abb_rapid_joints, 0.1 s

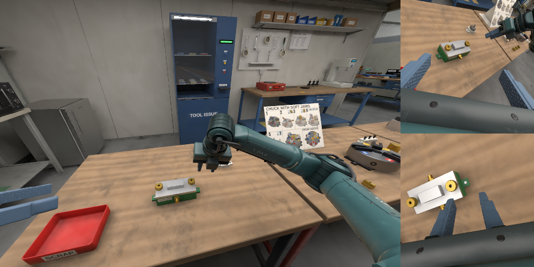R joints 71 35 -61 115 -118 102 78, 476 -117 170, 38 6 -92, -15 -98 -13, 38. L joints -26 64 48 138 -67 57 -2, 352 240 276, 54 -75 -39, -67 -66 34, 110. Torso joints 348. Base. Camera 119 -19 505, 87 -19 -46, -21 -98 0
T_ROB_R: MoveAbsJ [71.5,35.0,-60.7,114.6,-117.7,101.9,78.2], vmax, fine, tool0;
T_ROB_R: g_MoveTo 37.8;
T_ROB_L: MoveAbsJ [-25.9,63.7,48.3,138.2,-67.0,57.5,-2.2], vmax, fine, tool0;
T_ROB_L: g_MoveTo 110.0;
Set_torso [348.2];
Set_base [0.0,0.0,0.0];

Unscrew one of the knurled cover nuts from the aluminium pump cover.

T_ROB_R: MoveAbsJ [73.1,29.9,-64.7,105.8,-116.7,101.4,84.8], vmax, fine, tool0;
T_ROB_L: MoveAbsJ [-25.9,63.6,48.2,138.2,-67.0,57.5,-2.3], vmax, fine, tool0;
Set_base [-0.2,0.0,0.0];
